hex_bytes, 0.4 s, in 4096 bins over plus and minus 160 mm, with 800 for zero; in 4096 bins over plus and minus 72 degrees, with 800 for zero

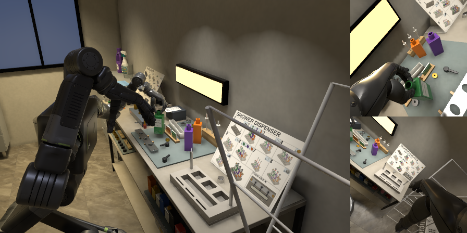R -139 304 701, 0 100 0, 86 0 50, 96, tips 15 -12 123, 21 106 124, 4 106 125, -13 107 122, -28 104 102. L -113 558 1479, 0 100 0, -100 0 -5, 18, tips 15 -31 124, 23 -64 125, 6 -64 125, -10 -43 56, -22 -42 51. Base. Camera 736, -1 37 93, 100 2 0

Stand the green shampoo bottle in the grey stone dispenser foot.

7FC8098028008008000008008008008008008008008008008008008008008008008257F86C17FF7F67F1F857FD7D87FB80081B7FD80180D800800800800800800800800800800
